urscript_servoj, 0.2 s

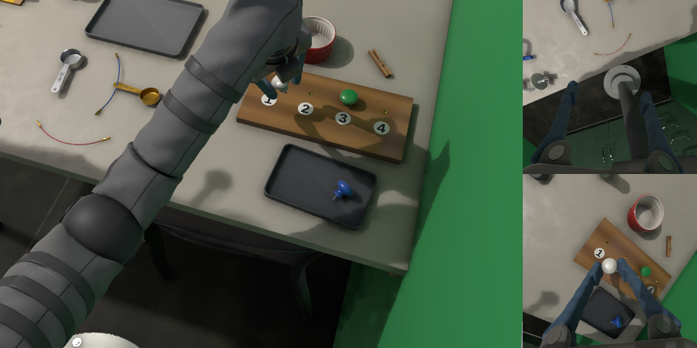R joints 57 -13 18 72 114 133 58, 729 -215 97, 35 8 -93, 83 -48 27, 30. L joints 103 37 -86 119 -114 117 -155, 414 110 198, 0 0 -100, -33 -94 0, 124. Camera 275 -446 710, 41 24 -88, 51 -86 0
servoj([0.9947, -0.2213, 0.3144, 1.2611, 1.9929, 2.3203, 1.0140]) # right
rq_move(193) # right
servoj([1.8021, 0.6392, -1.5029, 2.0686, -1.9928, 2.0411, -2.7131]) # left
rq_move(0) # left

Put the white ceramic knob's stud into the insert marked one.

servoj([1.0988, -0.1860, 0.4524, 1.0617, 2.1734, 2.2462, 1.0047]) # right
rq_move(255) # right
servoj([1.8023, 0.6387, -1.5034, 2.0675, -1.9926, 2.0414, -2.7139]) # left
